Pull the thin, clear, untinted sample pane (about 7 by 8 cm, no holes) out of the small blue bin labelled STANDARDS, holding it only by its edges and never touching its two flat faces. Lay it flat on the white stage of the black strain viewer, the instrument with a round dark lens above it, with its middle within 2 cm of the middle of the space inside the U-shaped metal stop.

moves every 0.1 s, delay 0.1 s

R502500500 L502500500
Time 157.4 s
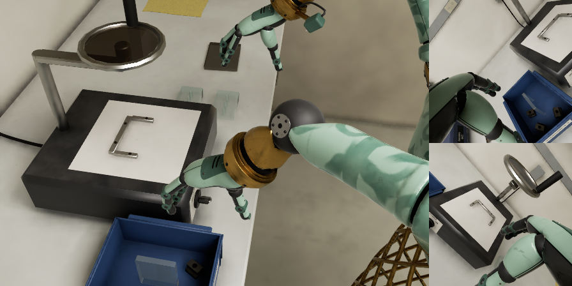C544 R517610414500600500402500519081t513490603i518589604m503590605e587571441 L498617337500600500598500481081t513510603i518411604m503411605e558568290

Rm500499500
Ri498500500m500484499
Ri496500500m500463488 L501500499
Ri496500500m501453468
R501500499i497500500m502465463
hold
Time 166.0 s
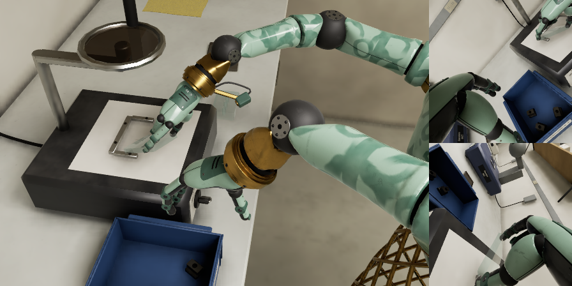C544 R475636391455589501447474419044t513501605i512577605m505538553e556603432 L498617337500600500598500481081t513510603i518411604m503411605e559568290

R500515526516487511500
R500514524516487511500
R499513522516487511500
R499511518513490509500
R500507511509493506500
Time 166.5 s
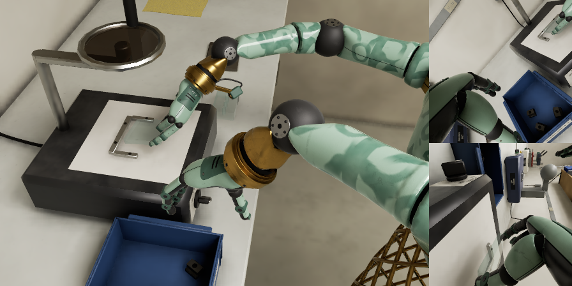C544 R472644407434574513476495403044t513501605i512577605m505538553e558610437 L498617337500600500598500481081t513510603i518411604m503411605e559568290

R501504505505496503500
hold
R503500499501500501500t499522499
hold
R503499499500500500500
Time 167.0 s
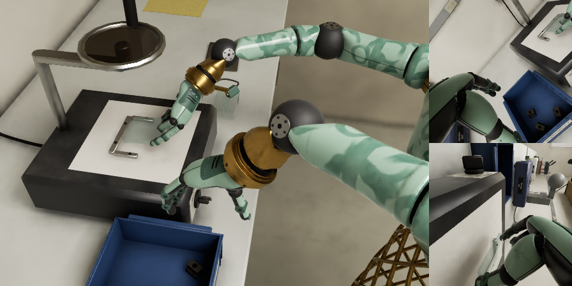C544 R472646409430570514481500402044t512501605i512577605m505538553e558612437 L498617337500600500598500481081t513510603i518411604m503411605e559568290

hold
hold
hold
hold
R505499499e499505498
hold
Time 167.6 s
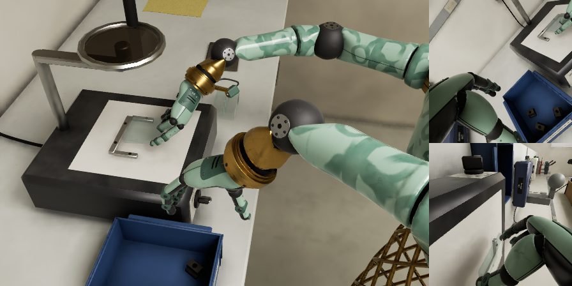C544 R472646409431571514481500402044t511501605i512577605m505538553e558612437 L498617337500600500598500481081t513510603i518411604m503411605e559568290

Rt502522499
hold
hold
R502501499
R500503499
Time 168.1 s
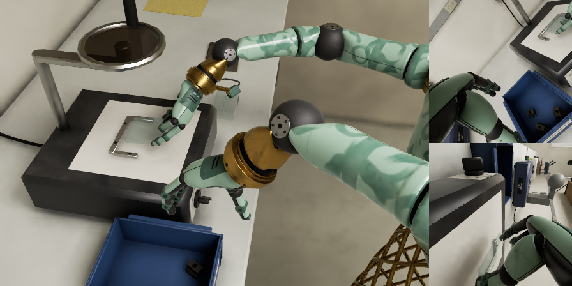C544 R472646409431571514481500402044t512501604i512577605m505538553e559613438 L498617337500600500598500481081t513510603i518411604m503411605e559568290

R498506500
R498508500
R499508500
R500507499
R501505499
